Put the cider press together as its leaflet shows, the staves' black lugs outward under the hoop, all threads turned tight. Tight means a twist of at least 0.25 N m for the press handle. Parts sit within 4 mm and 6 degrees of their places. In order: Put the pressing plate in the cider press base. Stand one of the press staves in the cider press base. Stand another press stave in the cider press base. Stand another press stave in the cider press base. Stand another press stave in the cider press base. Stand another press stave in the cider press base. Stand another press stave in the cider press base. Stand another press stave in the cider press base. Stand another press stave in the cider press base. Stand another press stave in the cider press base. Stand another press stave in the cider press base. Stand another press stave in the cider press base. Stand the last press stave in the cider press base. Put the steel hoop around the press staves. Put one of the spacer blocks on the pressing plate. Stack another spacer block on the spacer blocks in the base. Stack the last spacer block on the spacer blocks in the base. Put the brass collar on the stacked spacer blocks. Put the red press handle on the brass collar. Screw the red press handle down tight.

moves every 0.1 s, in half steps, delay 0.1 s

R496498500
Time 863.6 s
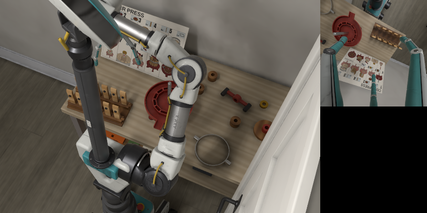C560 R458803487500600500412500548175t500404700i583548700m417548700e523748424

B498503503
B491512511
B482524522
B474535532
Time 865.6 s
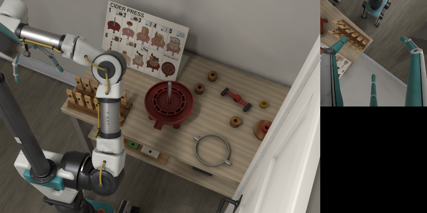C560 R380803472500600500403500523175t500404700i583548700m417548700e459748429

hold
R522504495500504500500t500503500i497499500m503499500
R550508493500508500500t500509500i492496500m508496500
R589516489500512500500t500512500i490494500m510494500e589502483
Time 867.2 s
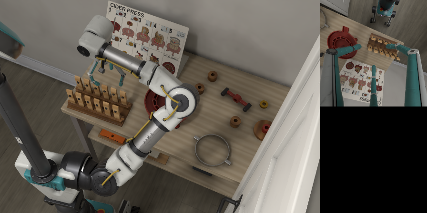C560 R453817465500600501416500555086t500450700i543525700m457525700e517759405

R645526482500520496500e576560432
R647524482500520498500e572564428
R647524482500520498500e564564430
R647524482500520498500e558564431
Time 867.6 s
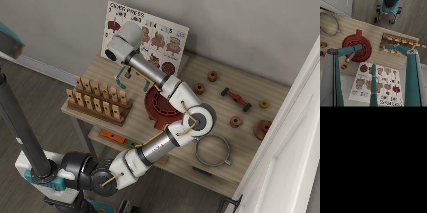C560 R479821462501600501424500564083t500452700i542524700m458524700e530769393

R645526482500520496500e552564433
R645526482500522496500e544562440
R645526482500522496500e537560444
R647526482500522498500e533560446
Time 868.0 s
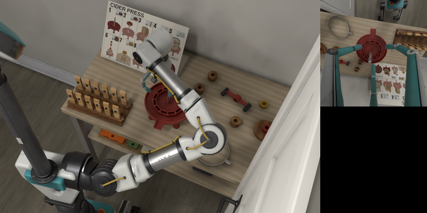C560 R501825460502600501431501572084t500452700i542524700m458525700e539779381

R647526482500520498500e527554451
R645530482500520496500
R643536484500520496500
R639548484500520496500
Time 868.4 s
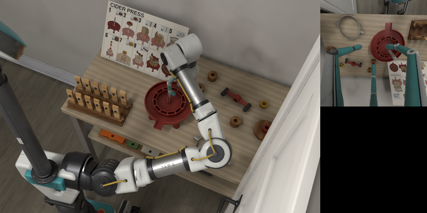C560 R530831457502600500441501581084t500452700i542524700m458525700e544788373

R635558484500520496500
R633566484500520496500
R631568484500520496500e509536478
R631570484500522498500e507528484
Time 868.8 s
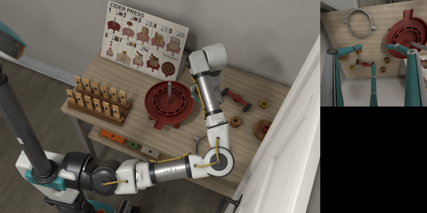C560 R553841455503600500451501587084t500452700i542524700m458525700e547797368

R631568484500522498500e504522492
R631568484500520496500e504520502
R631570484500520496500
R631570486500520496500
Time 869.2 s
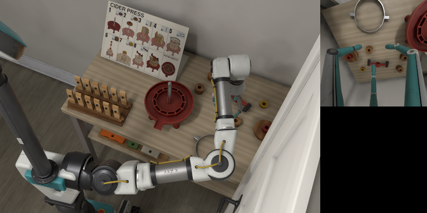C560 R573852453503600499461502592084t500452700i542524700m458525700e548801366

R631570484500520496500
R631568486500520496500
R631568484502520496500e494504566
R627564485502520496500e487506583
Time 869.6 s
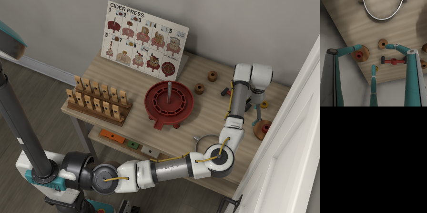C560 R599866450503600498474503596084t500452700i542524700m458525700e548803371

R619560487502520496500e480510609
R597550490500516496500
R570538494500512496500
R538522496
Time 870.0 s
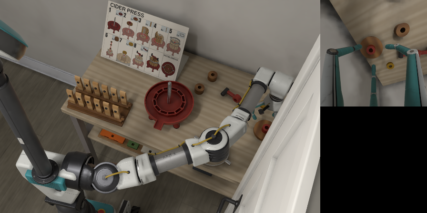C560 R619877448503600498485503599084t500452700i542524700m458525700e545804387

hold
hold
hold
hold
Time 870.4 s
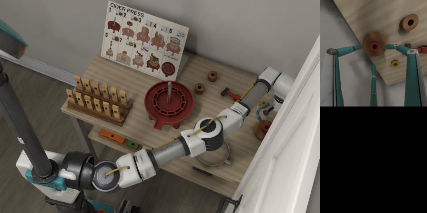C560 R624879448504600498486503599084t500452700i542524700m458525700e542807399

hold
hold
hold
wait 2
R479506489t500503500i498499500m502498500
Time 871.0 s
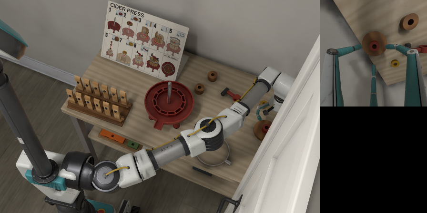C560 R624879448504600498486503599084t500452700i542524700m458525700e542807399

R469520484t500508500i493496500m507496500
R469538480t500512500i490494500m510494500
R479548487t500505500i496498500m504498500
R490548495t500512498i486492497m515492497
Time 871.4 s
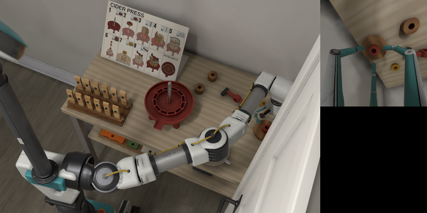C560 R621882447505600498486503599068t500460700i536521700m464521700e545807389

R494538498t500503500i498499500m502499500
R494522496t500506500i496497500m504497500
Rt500508501i495497501m505497501
Rt500511500i490494500m510494500
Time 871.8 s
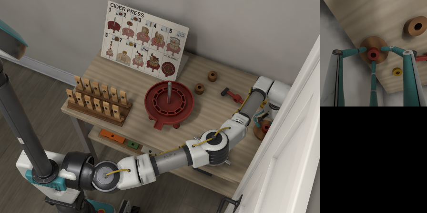C560 R621890446504600498486503599051t500469699i528516699m472516699e546810387

Rt500512497i484491496m516491496
Rt500502500i499500500m501500500
R494492496t500505499i495498499m505497499
R488472497500500498500t500514496i483491495m517490494
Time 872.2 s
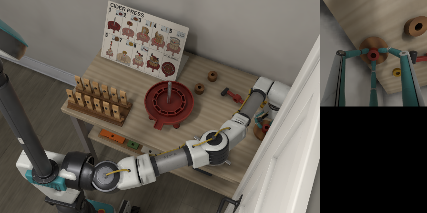C560 R621891446504600498486503599034t500477699i520512699m479512699e546810387

R478448501t500524491i470483488m531482487
R449424509t500524491i469483487m533480486
R419412515t500520493i473485489m528482488e505466454
R395410522t500518494i475486490m526483489
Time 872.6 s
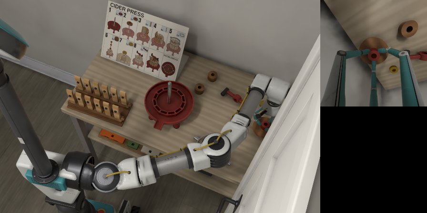C560 R617883447505600498486503599029t500481698i518510699m480512699e547808383

R380412525t500516495i477487491m525484490
R374416529i478488492m524485491
R374418529t500515496i478489492
R372418531m523485491e498482494
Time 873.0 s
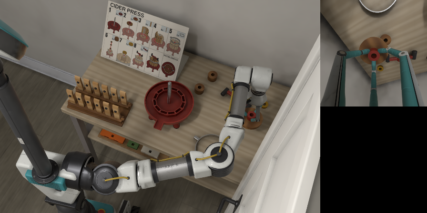C560 R597868452506600498486503599029t500481698i518511699m480512699e548803373

R372420529i479489492m523486491e496476500
R372420531t500514496i480490493m522487492e494470508
R372420531t500513496i481491493m521487492e493470518
R372418531i482491494m520488493e491466523
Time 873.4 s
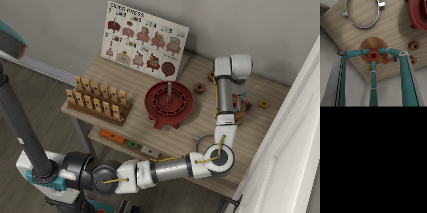C560 R576856457506600498486503599030t500480698i518511699m480512699e548800370

R374418531t500512497i482492494e489464525
R374418531e486460533
R374420529e484458537
R372420529e480452539
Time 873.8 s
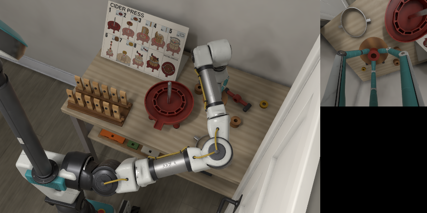C560 R555842463506600498486503599030t500480699i518511699m480512699e546794374

R372420529t500512497i484493495m519489494e476448541
R370424531t500511497m518490494e471446544
R370430531i485493495e469448546
R370448531t500509497i486493495m517490494e469454548
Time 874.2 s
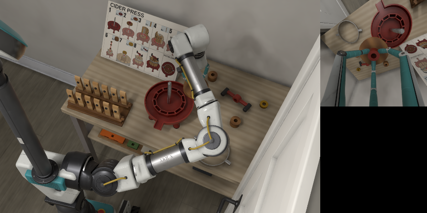C560 R534830468506600498486503599030t500480699i518511699m479512699e542785381

R374466531i487494496e469460546
R392488524m517491495e476474539
R419502517t499510497i485493495m520490493e484486527
R451504509t499511497i483493494m521488492e493496516
